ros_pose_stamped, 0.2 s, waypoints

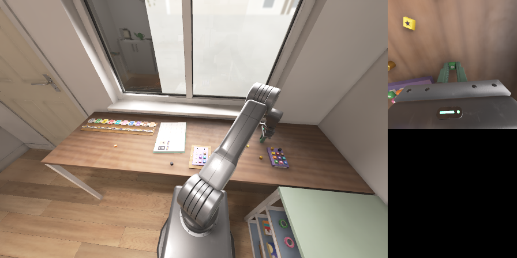R 580 -429 18, 0 0 -100, 99 -17 0, 17. Base. Camera -86 5 739, 71 7 -70, 10 -100 0
pose: {position: {x: 0.5802, y: -0.4287, z: 0.0176}, orientation: {x: 0.765, y: 0.643, z: -0.002, w: 0.001}}
gripper: {position: 0.0172}
base: {forward: 0.0000, left: 0.0000, turn_left: 0.000}

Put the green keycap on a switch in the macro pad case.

pose: {position: {x: 0.5713, y: -0.4124, z: 0.0425}, orientation: {x: 0.763, y: 0.647, z: -0.002, w: 0.000}}
gripper: {position: 0.0000}
base: {forward: 0.0000, left: -0.0001, turn_left: 0.000}
